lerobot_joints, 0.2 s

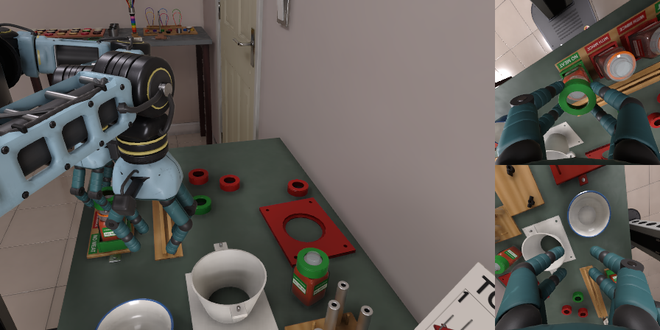R joints 121 74 -108 127 104 -94 -110, 374 -271 189, 0 1 -100, -95 31 0, 35, tips 19 -26 131, 19 25 131, -19 25 131, -19 -25 131. L joints 83 7 -84 116 -94 98 168, 279 -53 123, 0 1 -100, 50 86 1, 34, tips 19 25 130, 19 -25 131, -19 -26 131, -19 26 131. Torso joints 649. Base. Camera 396 -683 538, 22 83 -51, 97 -25 2
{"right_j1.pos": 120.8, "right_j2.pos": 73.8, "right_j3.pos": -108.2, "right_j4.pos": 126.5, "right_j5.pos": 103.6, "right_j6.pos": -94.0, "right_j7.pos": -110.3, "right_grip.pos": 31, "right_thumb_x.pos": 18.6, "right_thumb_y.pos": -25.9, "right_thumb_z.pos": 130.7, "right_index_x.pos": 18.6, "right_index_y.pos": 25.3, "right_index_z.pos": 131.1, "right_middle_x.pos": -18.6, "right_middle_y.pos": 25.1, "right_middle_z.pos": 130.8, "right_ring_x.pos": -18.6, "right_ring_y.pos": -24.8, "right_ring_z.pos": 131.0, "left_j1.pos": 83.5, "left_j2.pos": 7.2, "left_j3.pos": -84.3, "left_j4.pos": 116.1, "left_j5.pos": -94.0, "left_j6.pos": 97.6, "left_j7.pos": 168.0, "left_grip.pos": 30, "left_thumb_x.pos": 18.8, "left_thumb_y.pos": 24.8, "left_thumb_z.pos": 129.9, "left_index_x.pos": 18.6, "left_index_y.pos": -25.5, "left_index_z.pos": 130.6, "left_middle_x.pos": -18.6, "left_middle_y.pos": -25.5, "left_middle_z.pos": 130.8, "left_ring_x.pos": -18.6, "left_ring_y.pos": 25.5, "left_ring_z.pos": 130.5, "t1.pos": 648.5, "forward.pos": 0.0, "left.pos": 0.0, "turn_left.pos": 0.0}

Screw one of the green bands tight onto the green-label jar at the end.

{"right_j1.pos": 120.8, "right_j2.pos": 73.7, "right_j3.pos": -108.3, "right_j4.pos": 126.6, "right_j5.pos": 103.6, "right_j6.pos": -94.0, "right_j7.pos": -110.3, "right_grip.pos": 32, "right_thumb_x.pos": 18.6, "right_thumb_y.pos": -26.1, "right_thumb_z.pos": 130.7, "right_index_x.pos": 18.6, "right_index_y.pos": 25.8, "right_index_z.pos": 131.1, "right_middle_x.pos": -18.6, "right_middle_y.pos": 24.7, "right_middle_z.pos": 131.1, "right_ring_x.pos": -18.6, "right_ring_y.pos": -24.4, "right_ring_z.pos": 131.1, "left_j1.pos": 82.7, "left_j2.pos": 7.2, "left_j3.pos": -85.6, "left_j4.pos": 116.0, "left_j5.pos": -95.3, "left_j6.pos": 96.7, "left_j7.pos": 168.0, "left_grip.pos": 17, "left_thumb_x.pos": 18.6, "left_thumb_y.pos": 6.1, "left_thumb_z.pos": 123.9, "left_index_x.pos": 18.6, "left_index_y.pos": 4.1, "left_index_z.pos": 118.3, "left_middle_x.pos": -18.6, "left_middle_y.pos": 4.8, "left_middle_z.pos": 118.4, "left_ring_x.pos": -18.6, "left_ring_y.pos": -4.3, "left_ring_z.pos": 118.6, "t1.pos": 648.5, "forward.pos": 0.0, "left.pos": 0.1, "turn_left.pos": 0.0}
